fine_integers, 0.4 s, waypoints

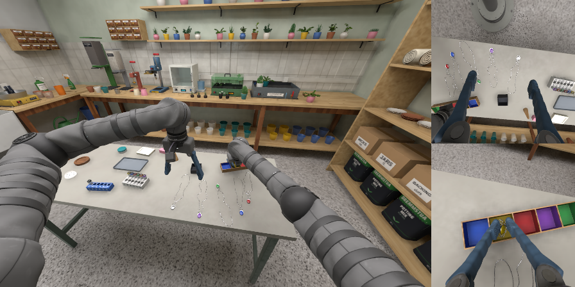R 779 27 24, 50 3 -87, 34 -93 16, 14. L 481 218 210, 0 0 -100, 0 100 0, 124. Camera 107 17 626, 81 16 -56, 19 -98 0
77865,2674,2442,29166,5836,7836,1374,48069,21838,20986,-8,31410,-3,12400

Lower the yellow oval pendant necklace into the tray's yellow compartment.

77864,2632,4369,29166,5831,7821,1400,48079,21835,20981,-6,31411,-3,12400
